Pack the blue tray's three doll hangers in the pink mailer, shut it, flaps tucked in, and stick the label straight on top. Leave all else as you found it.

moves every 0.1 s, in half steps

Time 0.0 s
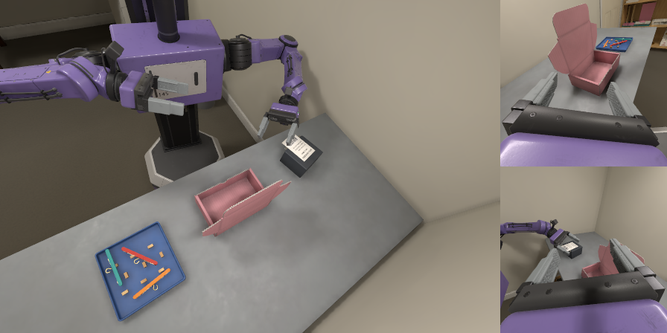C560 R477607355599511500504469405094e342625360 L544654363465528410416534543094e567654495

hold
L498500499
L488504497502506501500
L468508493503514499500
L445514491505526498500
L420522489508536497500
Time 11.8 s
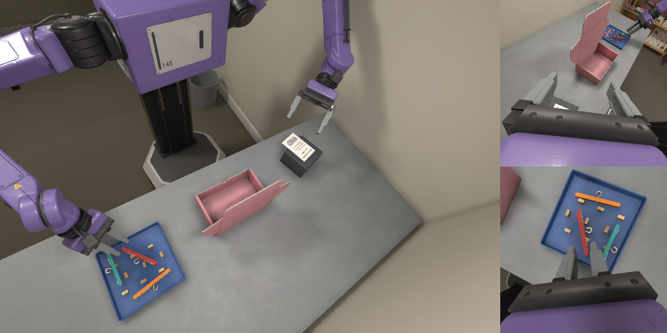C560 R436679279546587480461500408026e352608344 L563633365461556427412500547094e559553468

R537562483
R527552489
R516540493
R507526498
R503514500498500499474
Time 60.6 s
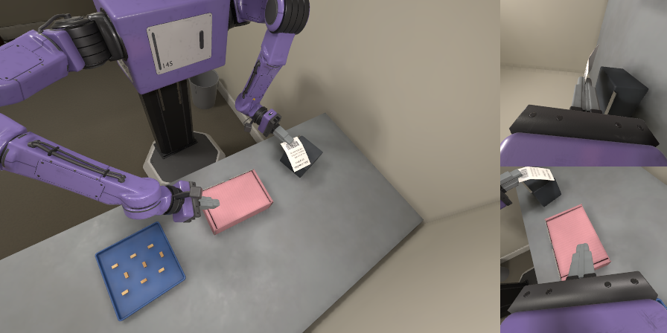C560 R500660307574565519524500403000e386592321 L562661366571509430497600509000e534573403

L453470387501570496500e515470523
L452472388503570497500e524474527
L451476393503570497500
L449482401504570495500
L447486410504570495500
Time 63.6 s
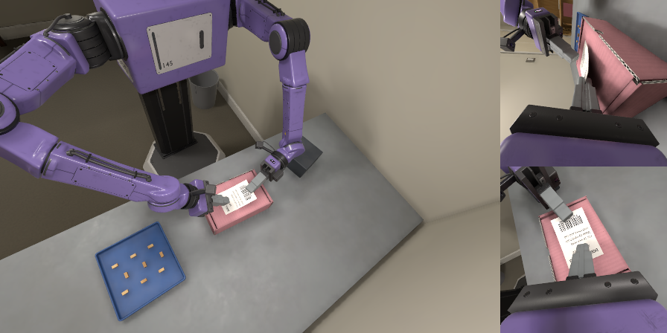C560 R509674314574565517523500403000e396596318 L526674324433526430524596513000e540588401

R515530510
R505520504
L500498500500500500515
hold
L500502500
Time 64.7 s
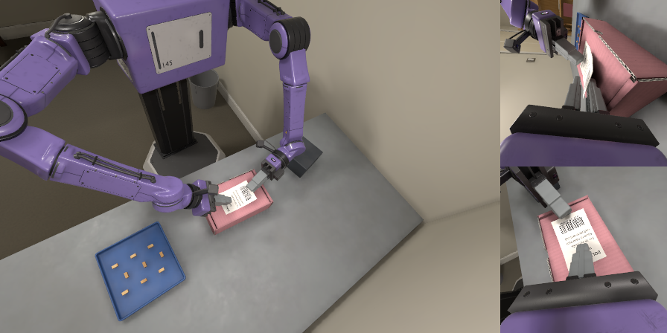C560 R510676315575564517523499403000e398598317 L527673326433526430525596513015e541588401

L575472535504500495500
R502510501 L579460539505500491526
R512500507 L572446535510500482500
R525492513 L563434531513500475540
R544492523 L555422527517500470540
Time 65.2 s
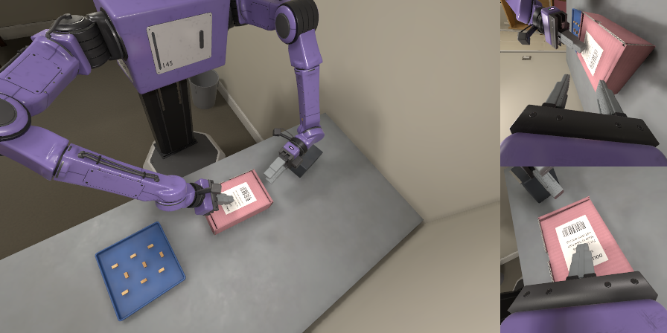C560 R512676316574564518523500403000e399597317 L542664333437537432534592518061e542578405

R553496527 L550422528518500468500
R542506524 L536440522513500477500
R524518515
R509518505
R503514503
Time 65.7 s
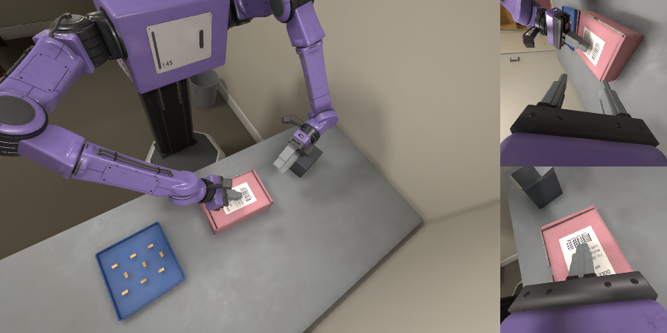C560 R519676320575564517523499403000e407596317 L547655336442548435545586524060e535566408

R509502505 L503500497
R521492512500500503500
R539492522
R553496527
R544508525
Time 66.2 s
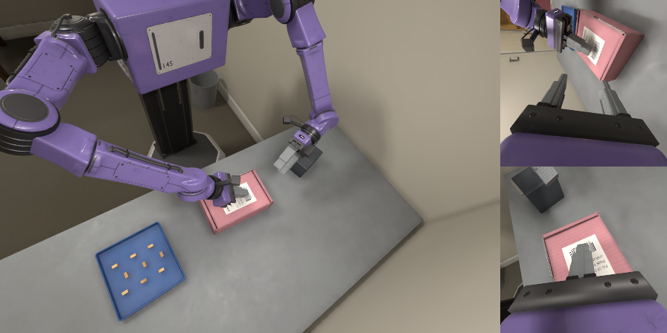C560 R525675323574565518523500403000e413593317 L547655336442549435545586524060e535567408

R526518516
R511518506
R500514500 L498500499501500498500
R488502493e488506498
R473492486e470496499
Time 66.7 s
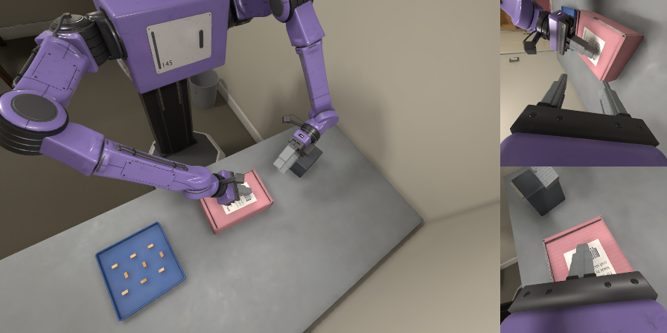C560 R526676324575564517523500403000e416594317 L547655336442549435545586524060e535566408

R450490472e443502497
R428490462 L500500500
R416494457
R418502459
R440512469
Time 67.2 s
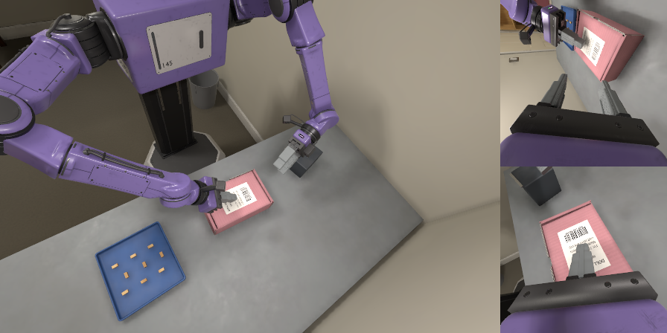C560 R513675317574565517523499403000e402595317 L547655336442549435546586524060e535566408

R465522482
R487520494
R496510499500500500511
R497484503
R496450505500500503533
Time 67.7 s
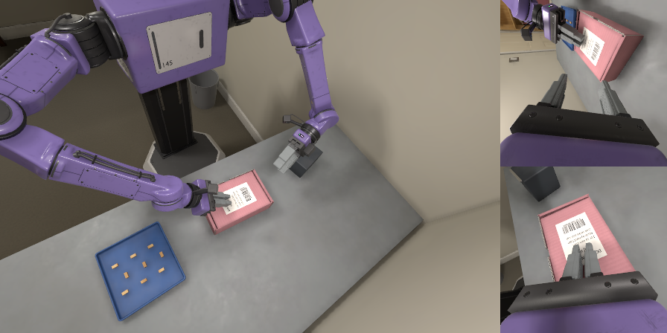C560 R509675315575564517523500403026e398598317 L547655336442549435546586524060e535566408

R495410509
R492380516500500500524e470420522
R487368523e463424527
R487372523e460430530
R490406515e471452523
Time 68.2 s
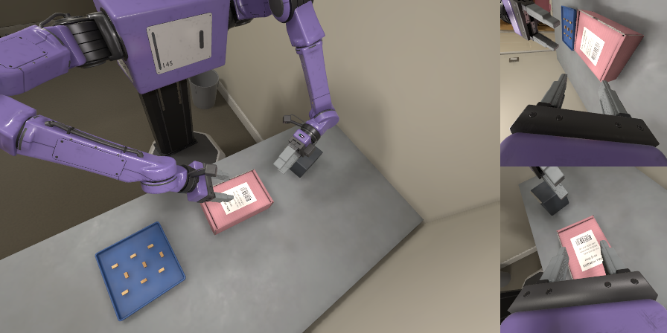C560 R508653318575564517523499403060e392584321 L547655336442549435545586524060e535566408

hold
R499480504
hold
hold
hold
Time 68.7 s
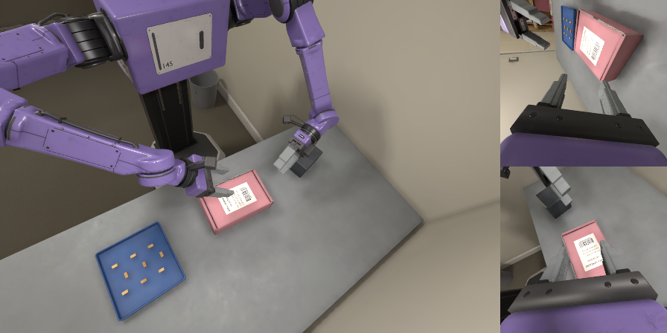C560 R507648319574564517523500403060e390580323 L547655336442549435545586524060e535566408

hold
hold
hold
hold
hold
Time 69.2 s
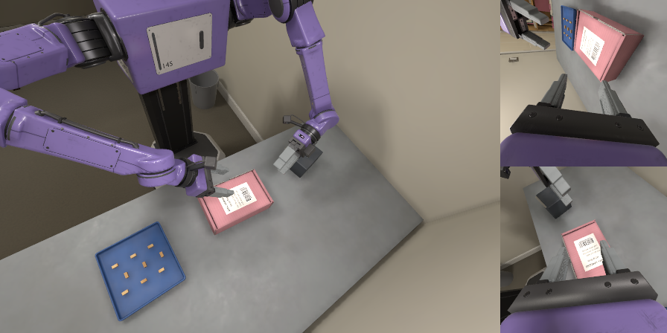C560 R507648319574564517523500403060e390580323 L547655336442549435545586524060e535566408

done
